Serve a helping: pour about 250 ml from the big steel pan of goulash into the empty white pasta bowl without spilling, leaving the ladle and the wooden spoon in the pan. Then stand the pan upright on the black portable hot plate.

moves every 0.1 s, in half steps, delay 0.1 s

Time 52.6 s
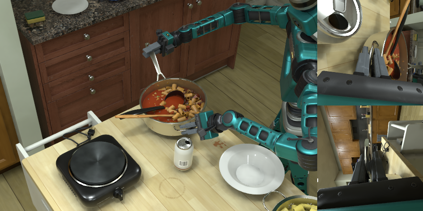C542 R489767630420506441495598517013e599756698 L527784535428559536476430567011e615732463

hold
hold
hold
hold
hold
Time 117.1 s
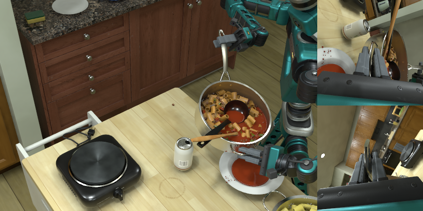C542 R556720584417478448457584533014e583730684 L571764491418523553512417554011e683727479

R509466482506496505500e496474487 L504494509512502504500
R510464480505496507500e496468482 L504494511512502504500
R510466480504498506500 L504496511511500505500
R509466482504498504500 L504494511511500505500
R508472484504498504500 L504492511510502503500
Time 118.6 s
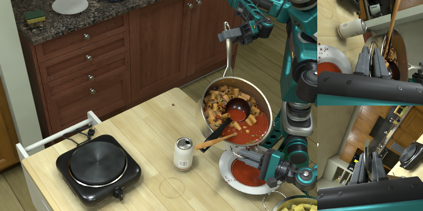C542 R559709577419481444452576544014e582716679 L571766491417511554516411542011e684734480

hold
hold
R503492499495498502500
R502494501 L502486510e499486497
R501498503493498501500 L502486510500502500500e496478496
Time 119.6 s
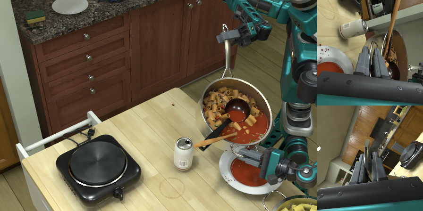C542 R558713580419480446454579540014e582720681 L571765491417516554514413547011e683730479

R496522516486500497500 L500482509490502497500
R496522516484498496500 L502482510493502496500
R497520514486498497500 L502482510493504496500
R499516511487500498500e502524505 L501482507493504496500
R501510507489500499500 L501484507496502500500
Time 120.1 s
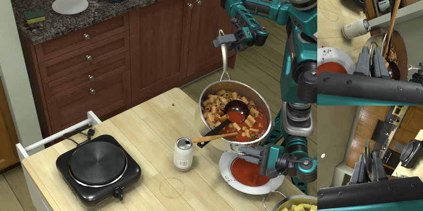C542 R556720585417478448457584532014e583730685 L570763491419525553511418555011e682724479

R501506503491498500500 L503488508497502501500
R501502503 L503488508498502499500
hold
hold
hold
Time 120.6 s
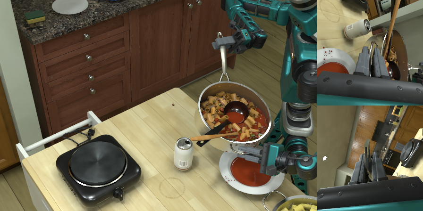C542 R556723586417477449458586530014e584733686 L570763491419527552510419558011e682721479

hold
hold
hold
hold
hold
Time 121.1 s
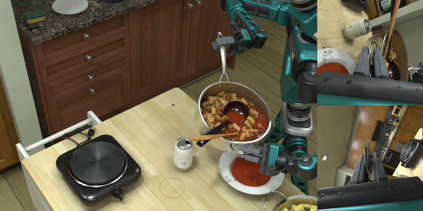C542 R556723586417477449458586530014e584733686 L570763491419527552510419558011e682721479

hold
hold
hold
hold
hold
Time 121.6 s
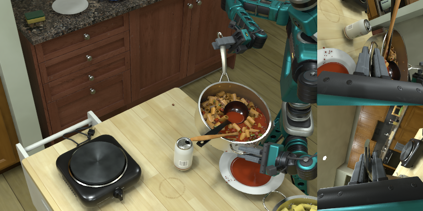C542 R556723586417478449458586530014e584733686 L570763491419527552510419558011e682721479

hold
hold
hold
hold
hold
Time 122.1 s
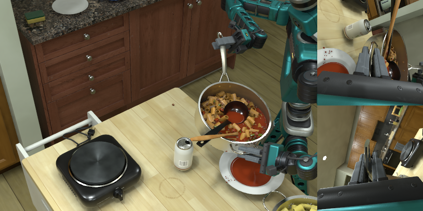C542 R556723586417478449458586530014e584733686 L570763491419527552510419558011e682721479

hold
hold
hold
hold
hold
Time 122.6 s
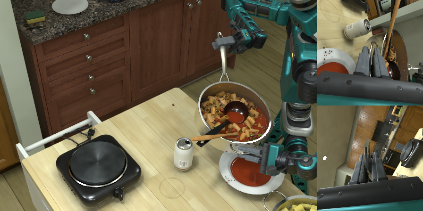C542 R556723586417478449458586530014e584733686 L570763491419527552510419558011e682721479

hold
hold
hold
hold
hold
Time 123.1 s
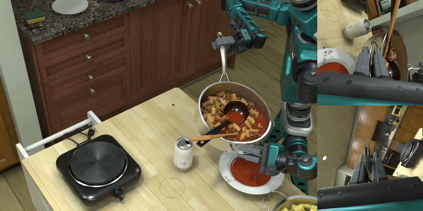C542 R556723586417478449458586530014e584733686 L570763491419527552510419558011e682721479

hold
hold
hold
hold
hold
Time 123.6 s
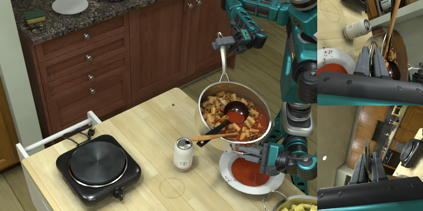C542 R556723586417478449458586530014e584733686 L570763491419527552510419558011e682721479

hold
hold
hold
hold
hold
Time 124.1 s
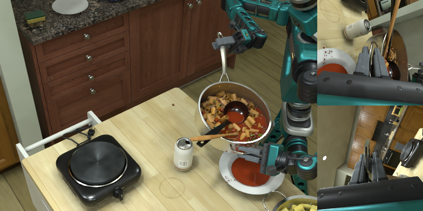C542 R556723586417478449459586530014e584733686 L570763491419527552510419558011e682721479

hold
hold
hold
R503494499496500500500 L503488508
R500496500494500499500 L502486510501502498500
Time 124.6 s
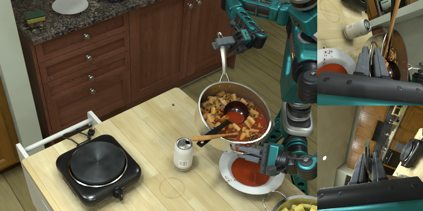C542 R556723586417478449459586530014e584733686 L570763491419527552510419558011e682721479

R498498504493500496500 L499484511499502497500
R495498506491500495500 L496480512497504496500
R494502508490500493500 L495476511496504494500
R491506509489500490500 L495474511496504491500
R484508510488502489500 L488472510494504490500
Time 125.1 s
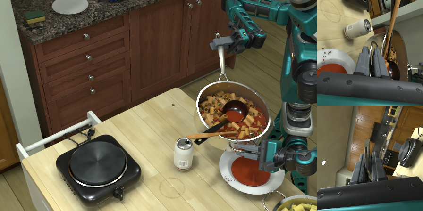C542 R553725588414481452465590527014e584734687 L569760491421533552507421561011e681717478

R475510510488502487500 L478470509493504492500
R464510509488502487500 L464472509493504492500
R454510506488502489500e504508506 L453472508494504490500
R445508503488502489500e501506498 L442472504494504490500
R435508501489502490500e498508495 L431474503495504493500
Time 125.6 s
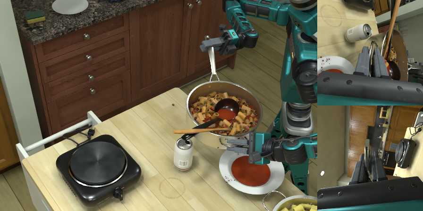C542 R545729591411488456476595522014e586737689 L561756491426544551502425566011e671707475

R425506498490502493500e496506496 L419478504496504496500
R419504497490500497500e494504490 L409480503497504496500
R414498497492500498500 L402482502499504497500
R412498496494502499500 L402482504498504499500
R413496499493502501500 L402482507
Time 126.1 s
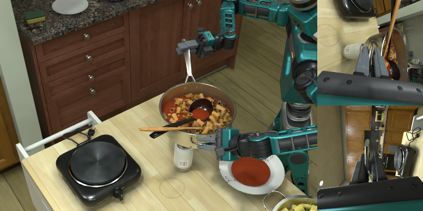C542 R520733592409493460484597518013e585738687 L534753490430550551500429570011e647705466

R417496500493500501500 L405484510500502500500
R426494500e487500473 L416484511500502500500
R436492499495500502500e487498473 L427484512500502500500e427578490
R447492498e489502474 L436482510e435622492
R454492497 L445484506e431640508
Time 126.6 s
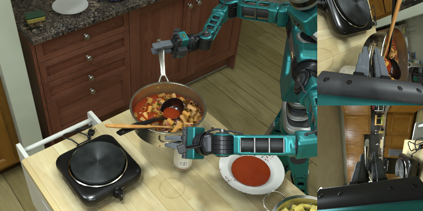C542 R498734593408493462486598516013e582738681 L512753491432552552502430572011e623718462

R456490498 L450484506
R455490500 L449488508
R446494504496500503500 L438488511
R436500506 L430492514
R435504505496502503500 L429498516502502501500
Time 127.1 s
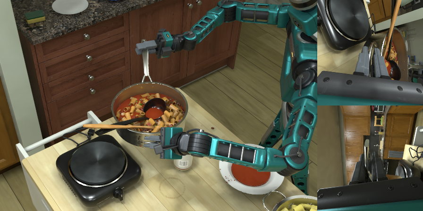C542 R481736594408493462486598516013e579739674 L493754492432552552501430572011e603746469

R442508504 L435502514
R449510503 L442502513
R454512502 L448504514
R463512502 L458504512501502503500
R471512499495500502500 L465504511
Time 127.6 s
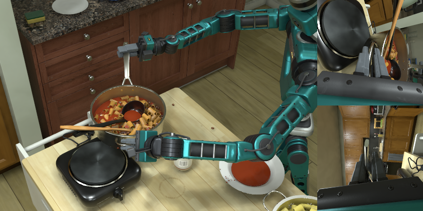C542 R464742596407493463486598517013e576744661 L475760494433552553502430571011e583749483

R480510499 L475500510
R485506499 L479496510
R490498497496500503500 L485492508
R497500496 L492488507
R504498497 L498484508
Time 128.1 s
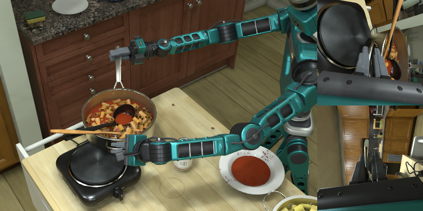C542 R457746597407493463486598516013e577750647 L468765495433552553503430571011e574745492

R506492496
R507486495497500501500e500498496 L503480508
Re500498500
R510486494496500503500e500502500
Re500502500
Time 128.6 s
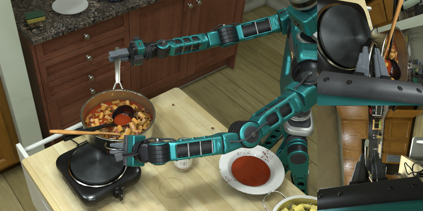C542 R456748597407493464486598517013e577752643 L467766495433552553502430572011e573744493

hold
hold
hold
hold
hold
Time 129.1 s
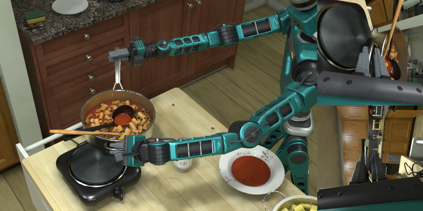C542 R456748597407493464486598517013e577752644 L467766495433552553502430572011e573744493

hold
hold
hold
hold
hold
